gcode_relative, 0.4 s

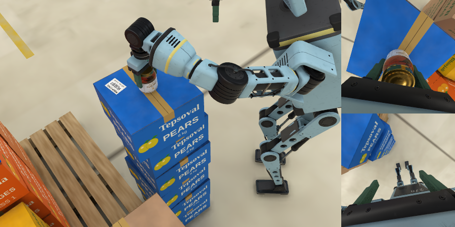R 364 38 1304, 0 0 -100, 0 -100 0, 110. L 597 295 1202, 5 -3 -100, 53 85 0, 68. Camera 326 1118 2097, 15 -59 -79, -99 -12 -9

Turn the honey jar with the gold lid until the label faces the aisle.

T2 G91 G1 X0.1 Y-0.3 Z-13.8 A0.0 B0.0 C0.0 S58.0
